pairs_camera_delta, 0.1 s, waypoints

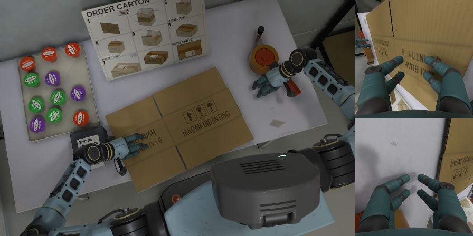R 316 -106 1290, -46 42 78, -79 22 -58, 14, tips 19 -15 131, 19 15 131, -19 15 131, -19 -16 131. L -142 99 1217, 62 -8 78, -67 47 58, 40, tips 19 28 131, 19 -28 131, -19 -28 131, -19 28 131. Base. Camera 1250, 0 -26 -97

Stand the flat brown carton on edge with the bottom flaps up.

R: position x=+0 y=+0 z=+0 rotation rx=+0.1 ry=+0.6 rz=-0.1 grip=+1 thumb thumb_x=+0 thumb_y=+0 thumb_z=+0 index index_x=+0 index_y=+0 index_z=+0 middle middle_x=+0 middle_y=+0 middle_z=+0 ring ring_x=+0 ring_y=+0 ring_z=+1 | L: position x=-9 y=+48 z=-12 rotation rx=-3.6 ry=-7.4 rz=+2.0 grip=+1 thumb thumb_x=+0 thumb_y=+0 thumb_z=+0 index index_x=+0 index_y=+0 index_z=+0 middle middle_x=+0 middle_y=+0 middle_z=+0 ring ring_x=+0 ring_y=+0 ring_z=+0 | base forward=+0 left=-1 turn_left=+0.0
